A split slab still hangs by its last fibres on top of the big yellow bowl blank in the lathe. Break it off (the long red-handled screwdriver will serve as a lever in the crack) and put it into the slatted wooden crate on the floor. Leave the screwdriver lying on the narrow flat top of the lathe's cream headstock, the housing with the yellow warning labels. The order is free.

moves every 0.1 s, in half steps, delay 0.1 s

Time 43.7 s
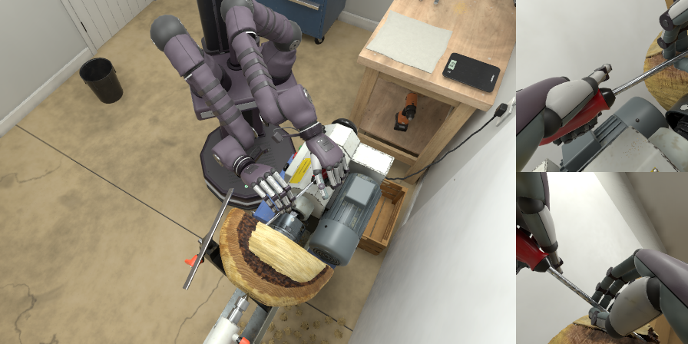C561 R512708338560534428523406474002t515533639i521551640m504551640r488552636l472554621e432662448 L538721358511593465440534572000t572391588i521452592m505458585r489461580l472455582e478668480

Li500502496m500501496r500501497
Li500502496m500501496
Li500502496m500501496r500501497l500501498
Rt500490500i500512500m500513500r500510500l501508500 Lm500501496
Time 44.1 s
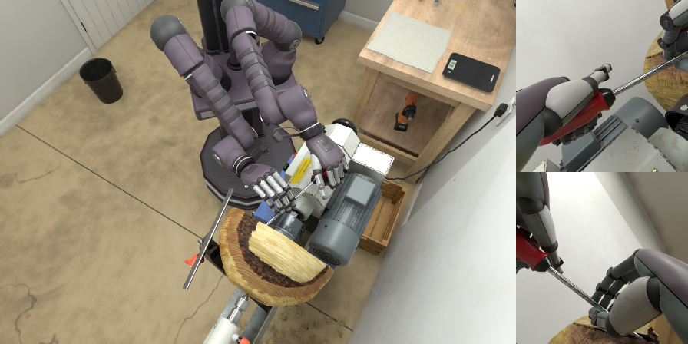C561 R512708338560534428523406474002t515534639i521551640m504551640r488552636l472554621e432662448 L538721358511593465440534572000t572391588i521455590m505460583r489462579l472456580e479668480

Rt500474499i500522500m500522500r500525500l500522500 Li500502496m500501496r500500497
Rt500466499i500523501r500521500l500521500 Lm500501496r500500497
Rt500480500i500516500m500515500r500512500 Li500502496m500501496l500501498
Rt500495500r500507500l500508499 Lm500501496r500500497
